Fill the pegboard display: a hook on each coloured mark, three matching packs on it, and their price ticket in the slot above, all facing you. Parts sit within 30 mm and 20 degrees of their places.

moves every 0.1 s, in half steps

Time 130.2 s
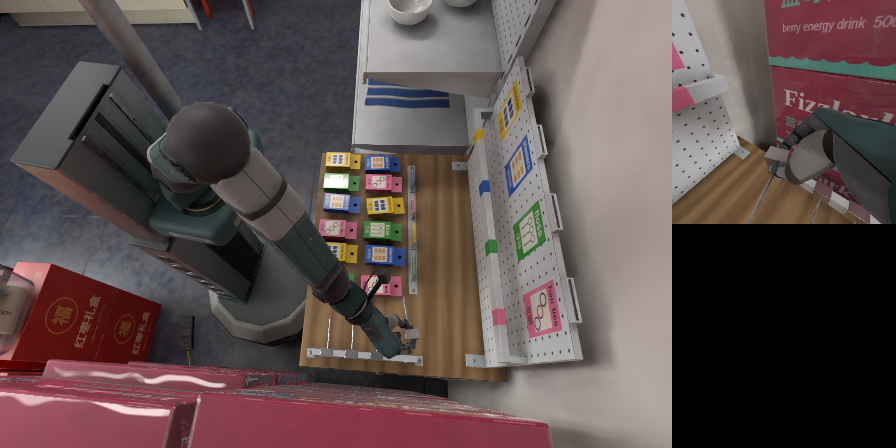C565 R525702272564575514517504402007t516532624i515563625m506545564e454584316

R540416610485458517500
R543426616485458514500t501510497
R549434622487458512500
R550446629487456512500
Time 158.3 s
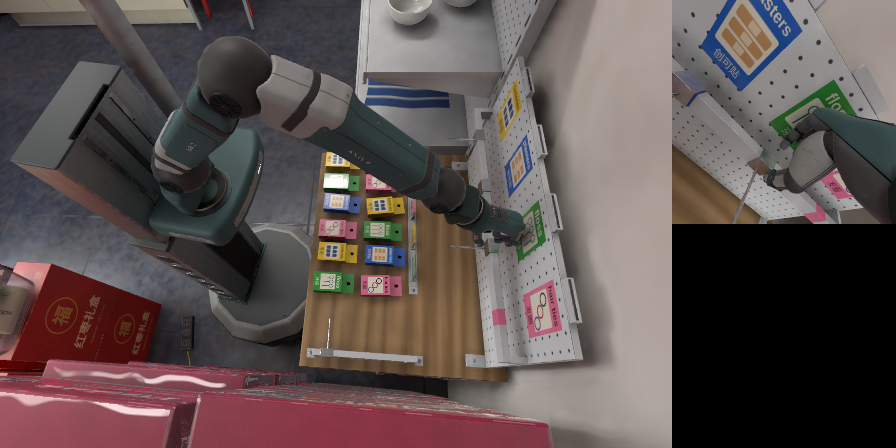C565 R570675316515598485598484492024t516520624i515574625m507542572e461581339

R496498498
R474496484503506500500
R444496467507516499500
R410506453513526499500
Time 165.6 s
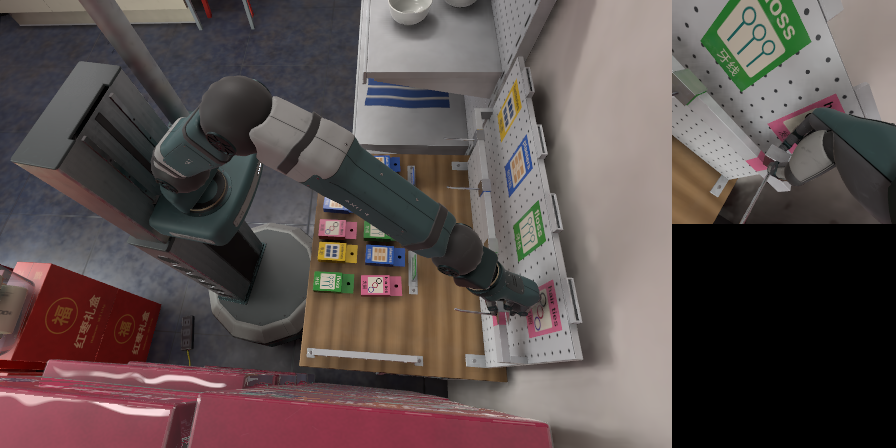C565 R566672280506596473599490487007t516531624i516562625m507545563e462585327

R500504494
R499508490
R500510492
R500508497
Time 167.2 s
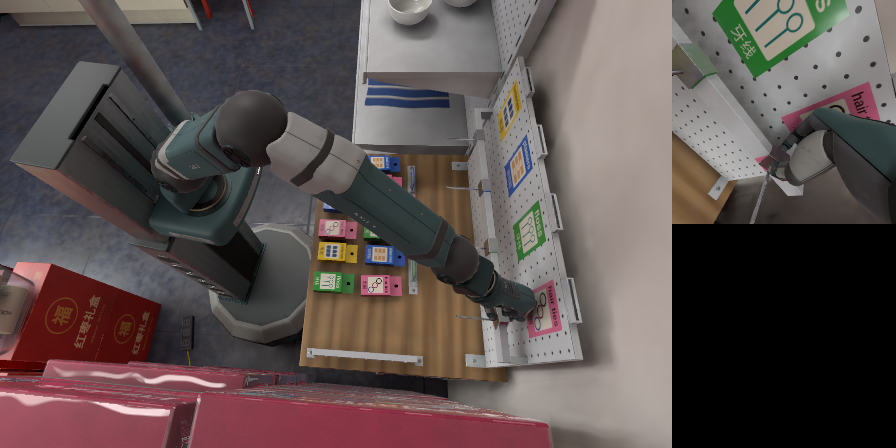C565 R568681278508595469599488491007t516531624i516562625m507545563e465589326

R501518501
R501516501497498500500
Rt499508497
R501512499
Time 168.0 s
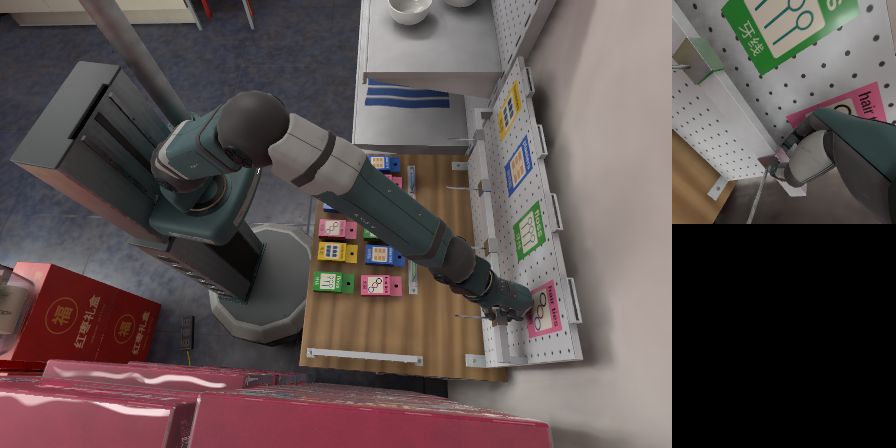C565 R568682278509594468599488492007t517532623i516562625m507545563e466590325

R499504499t500499500i500501500
R497498497499500499500t500496500i500503500
R496488498499500496500t500494500i500505499
R492470500497500494500t499487500i500511499m500498503
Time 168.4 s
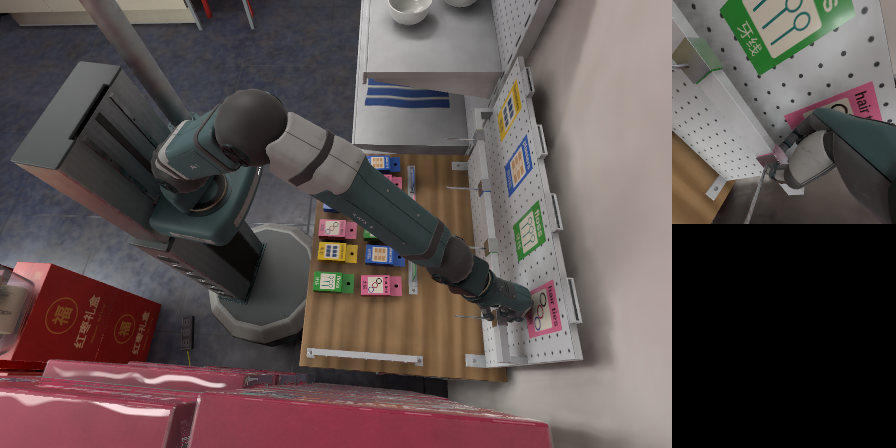C565 R568681278510594467599486492013t517527624i516566625m507545563e465589326

R491456503497500494500t499491501m500498507
R494466503i500506500m499499509
Rt499499501
Rm499501505
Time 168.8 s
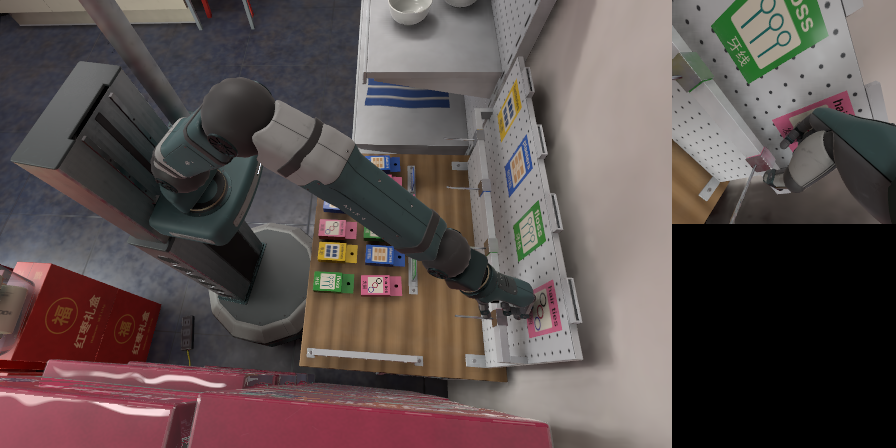C565 R567675278512593466598484492024t516520625i515574625m506543572e462586327

Ri500499500
R499500499 B499500501
B492500501
B478500500
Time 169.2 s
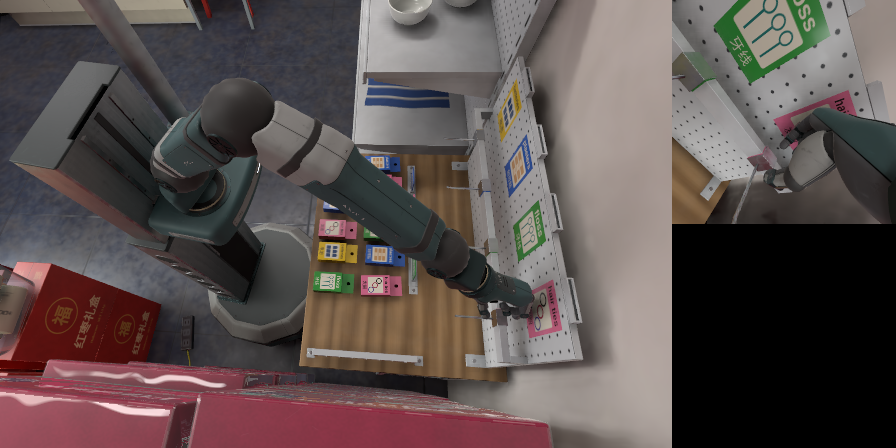C565 R566676279512593466599485492024t515520625i516574625m506544574e461586327

B462500500
B450500500
B443500500
B440500500
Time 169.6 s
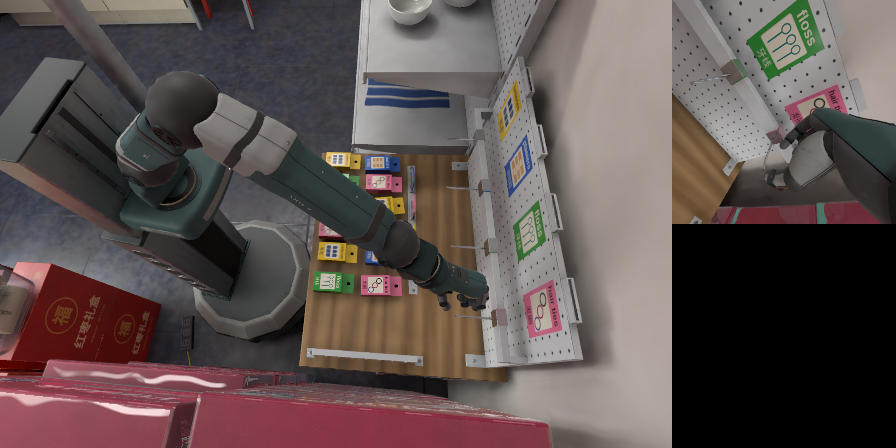C565 R548675283512593466598484492024t515520625i516574625m506544574e443586331

B442500500
B449500500
B461500499
B476500500
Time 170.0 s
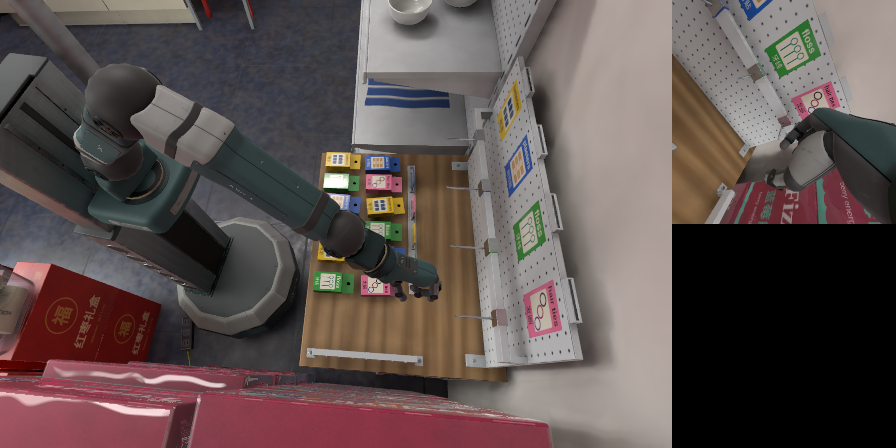C565 R525675288512593466598484492024t515520625i516574625m506544574e423586336

hold
hold
hold
hold
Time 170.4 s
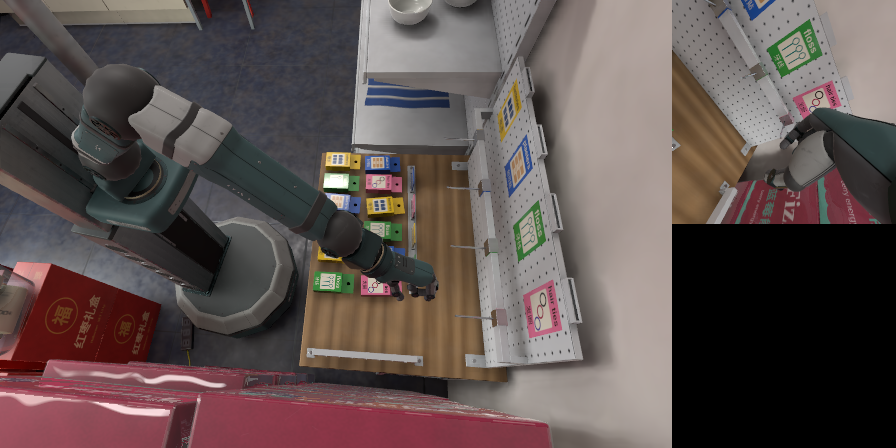C565 R525676288512593466598484492024t515520625i516574625m506544574e420586337

hold
hold
hold
hold
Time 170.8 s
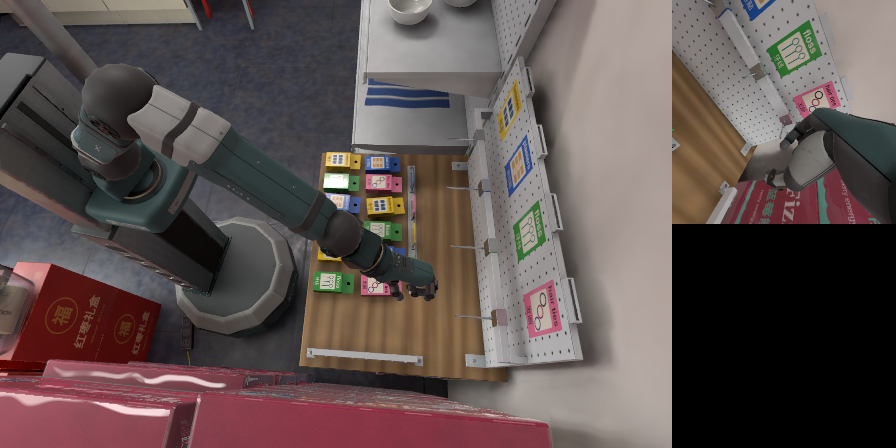C565 R525675288512593466598484492024t515520625i516574625m506544574e420586337

R490524510501500501500t500496499i500503500
R481552521501498504500t500484499i500515500
R472582532503496506500t500473500i500526500
R468598539504496507500t500478501
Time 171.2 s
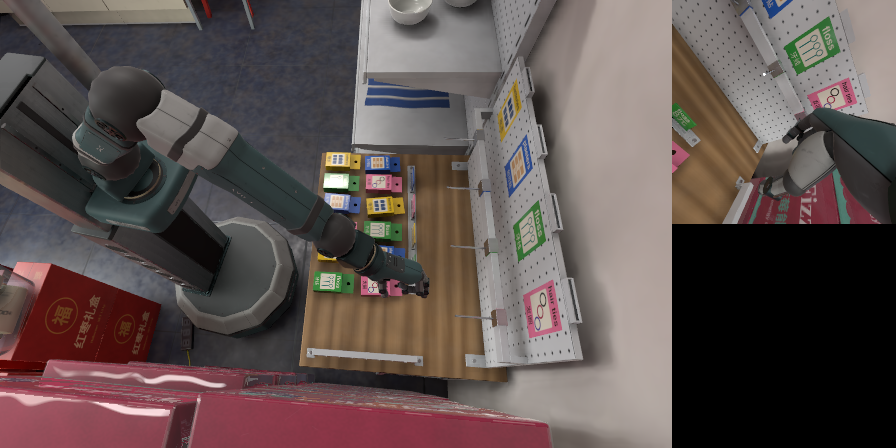C565 R521687293510594467599487494053t515501625i515593626m506544574e422587337

R462610544504496510500t500484499i500512500
R460614545504496510500i500506499
R459616544503496509500
R462614541503496509500
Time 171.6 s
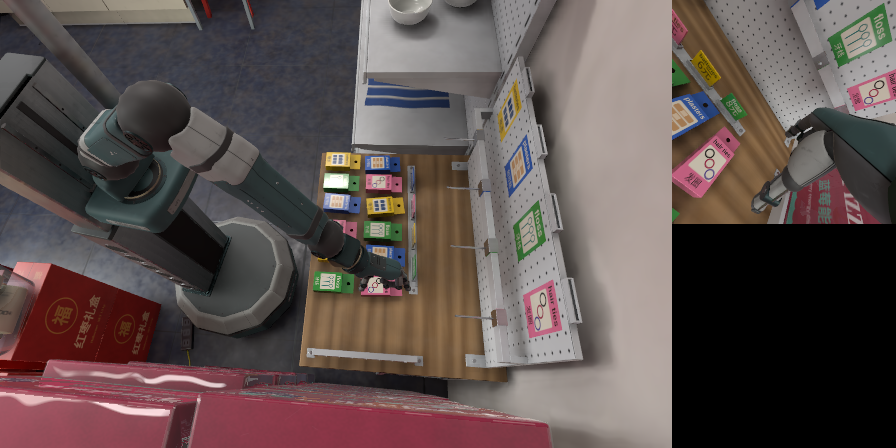C565 R513708301505595470600493496067t515491624i515602625m506544574e427593336

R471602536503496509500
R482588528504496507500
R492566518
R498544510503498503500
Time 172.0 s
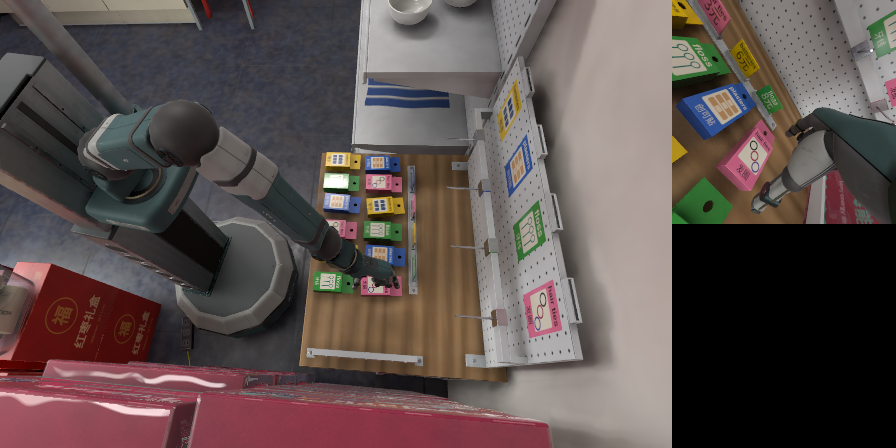C565 R509727307501596472600498499068t515491624i515603625m506544574e434602336

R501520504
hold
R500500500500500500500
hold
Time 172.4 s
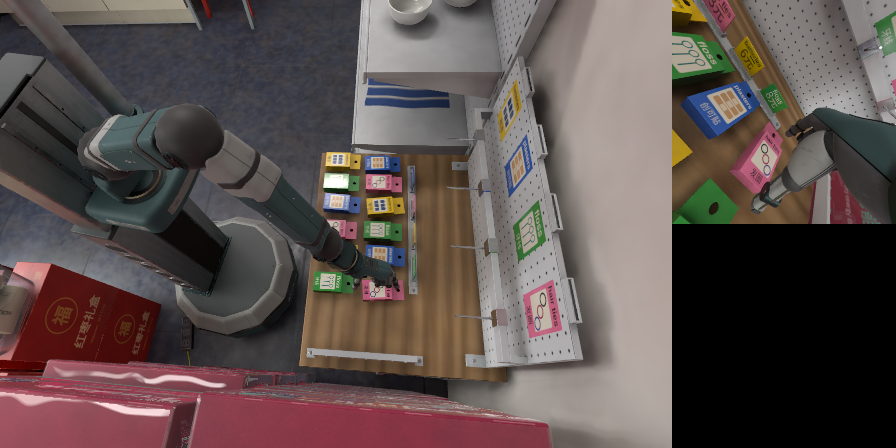C565 R509729307501596472600499499068t515491624i515603625m506544574e435604335

hold
hold
hold
R505500490497500500500
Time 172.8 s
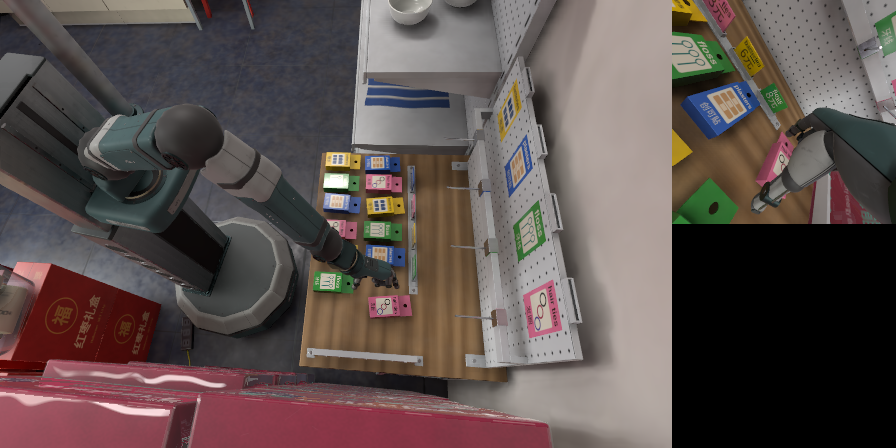C565 R509729307501596472600499499068t515491624i515603625m506544574e435604335

R508500482
R505500485497500500500
hold
hold
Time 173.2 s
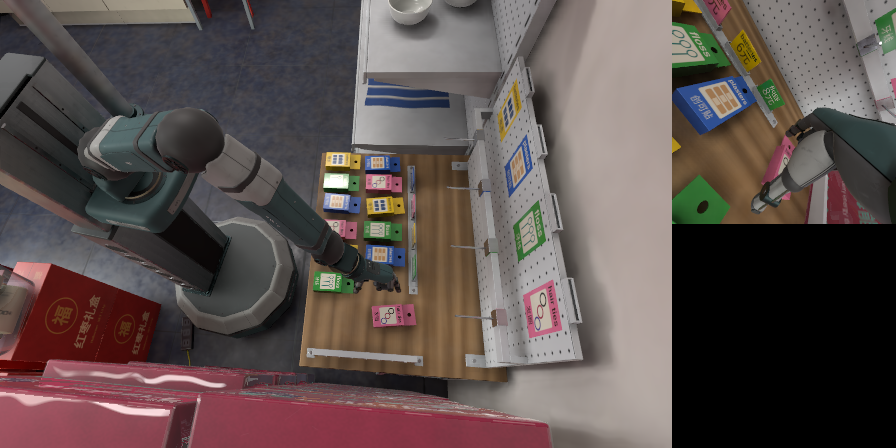C565 R510729304501596470600499499068t515491624i515603625m506544574e435605334

hold
R501482499503502500500
R502462496506506500500
R498446477508516500500
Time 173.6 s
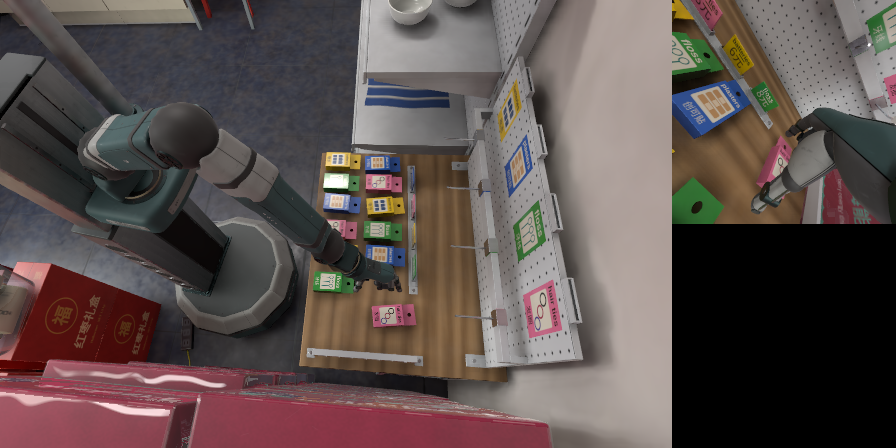C565 R510726304500596472600499497068t515491624i515603625m506544574e434602335

R497446456514524500500
R499456441517530501500
R496470438517530501500
R496482446511524500500
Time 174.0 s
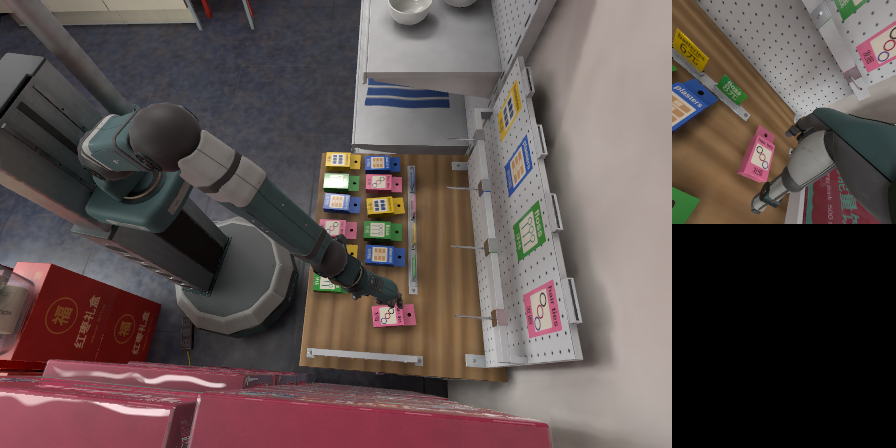C565 R509717294496598483598500478068t515491624i515603625m506544574e430598331

R496488460508516500500
R498494480
hold
R499500499500500500500
R499500499
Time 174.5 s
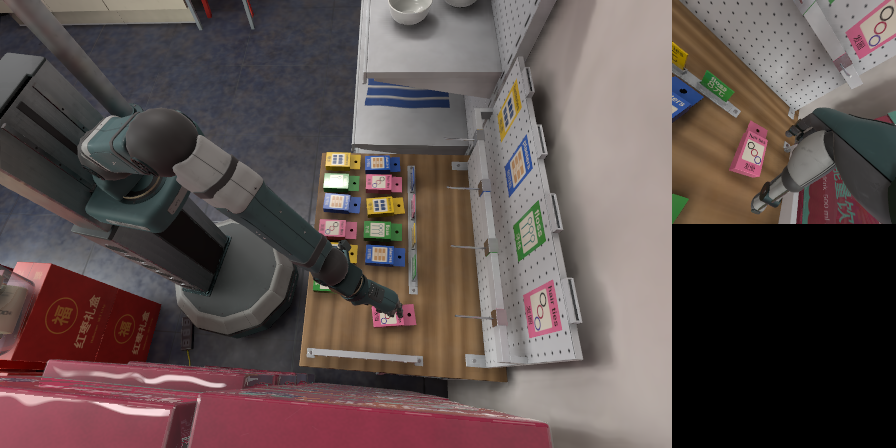C565 R509715289494599487596502471068t515491624i515603625m506544574e429599329

R501502499
R509506497492490500500
R516512496483480499500
R524520494475470499500
